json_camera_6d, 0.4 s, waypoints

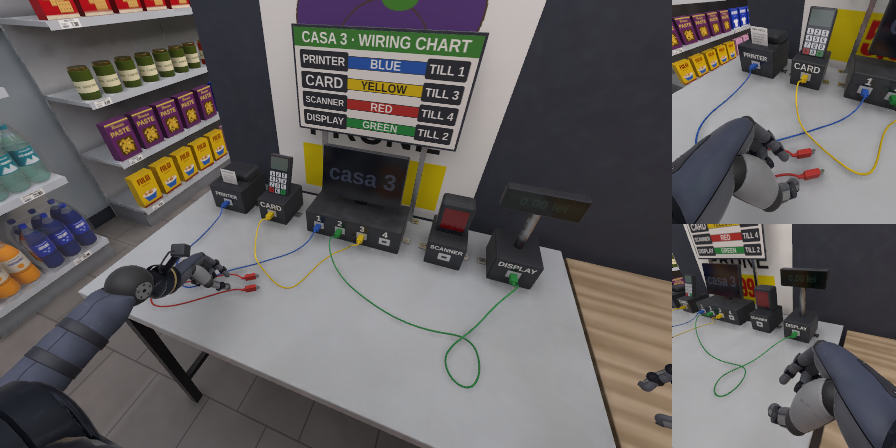R 454 250 409, -62 45 65, 21 -70 68, 15, tips 14 26 124, 15 68 125, 7 43 74, -10 40 66, -21 39 59. L -272 136 716, 59 50 63, 31 59 -75, 13, tips 14 -27 124, 15 -67 125, 7 -44 74, -10 -40 66, -21 -39 59. Base. Head 22 40. Camera 632, 0 -77 -64
{"right": {"position": [0.454, 0.250, 0.409], "rotation": [-0.761, -0.552, -0.342, 0.206, -0.705, 0.679], "gripper": 0.015, "thumb": [0.014, 0.026, 0.124], "index": [0.015, 0.068, 0.125], "middle": [0.007, 0.043, 0.074], "ring": [-0.010, 0.040, 0.066], "little": [-0.021, 0.039, 0.059]}, "left": {"position": [-0.272, 0.136, 0.716], "rotation": [0.744, -0.640, -0.192, 0.311, 0.586, -0.748], "gripper": 0.013, "thumb": [0.014, -0.027, 0.124], "index": [0.015, -0.067, 0.125], "middle": [0.007, -0.044, 0.074], "ring": [-0.010, -0.040, 0.066], "little": [-0.021, -0.039, 0.059]}, "base": [0.000, 0.000, 0.000], "head": [0.384, 0.697]}

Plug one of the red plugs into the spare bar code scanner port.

{"right": {"position": [0.454, 0.250, 0.409], "rotation": [-0.760, -0.552, -0.342, 0.207, -0.705, 0.679], "gripper": 0.015, "thumb": [0.015, 0.026, 0.124], "index": [0.015, 0.069, 0.125], "middle": [0.007, 0.043, 0.074], "ring": [-0.010, 0.040, 0.066], "little": [-0.021, 0.039, 0.059]}, "left": {"position": [-0.232, 0.167, 0.763], "rotation": [0.735, -0.629, -0.254, 0.242, 0.594, -0.767], "gripper": 0.013, "thumb": [0.014, -0.027, 0.124], "index": [0.015, -0.067, 0.126], "middle": [0.006, -0.044, 0.074], "ring": [-0.010, -0.040, 0.066], "little": [-0.022, -0.039, 0.059]}, "base": [0.000, 0.000, 0.000], "head": [0.384, 0.697]}
